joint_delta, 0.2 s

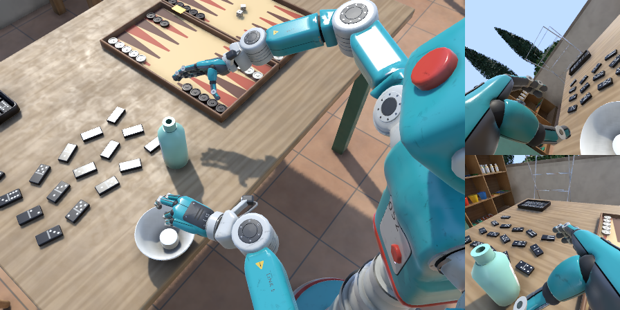R joints 37 92 -54 81 -3 19 159, 388 -383 144, 53 66 -53, 78 -62 0, 63, tips 10 -25 70, 14 87 70, 2 88 71, -9 88 68, -20 83 55. L joints 81 19 -89 101 3 -53 80, 433 -87 162, 53 -32 -79, -68 40 -62, 45, tips 10 -3 82, 15 -59 83, 4 -58 82, -6 -26 44, -14 -26 39. Torso joints 281. Camera 366 231 772, -6 -57 -82, -100 10 0

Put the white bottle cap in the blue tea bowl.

Rt500500499i500500500m500500500r500500500l500500499 L498496500492498504500499t500500500i500500500r500500500l500500500
